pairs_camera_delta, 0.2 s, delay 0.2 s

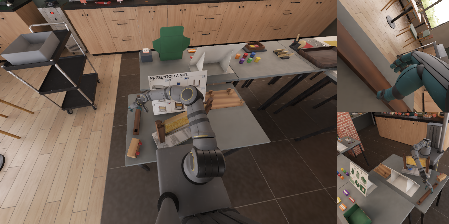R -244 -13 865, -1 36 93, -100 5 -3, 58, tips 12 4 105, 18 74 105, 3 74 106. Base. Camera 771, 0 -55 -84

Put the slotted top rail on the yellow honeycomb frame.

position x=+1 y=+21 z=+33 rotation rx=+0.0 ry=-0.2 rz=-0.3 grip=-19 thumb thumb_x=+1 thumb_y=+18 thumb_z=-1 index index_x=+0 index_y=-12 index_z=+0 middle middle_x=+1 middle_y=-8 middle_z=-1 | base forward=+0 left=+0 turn_left=+0.0
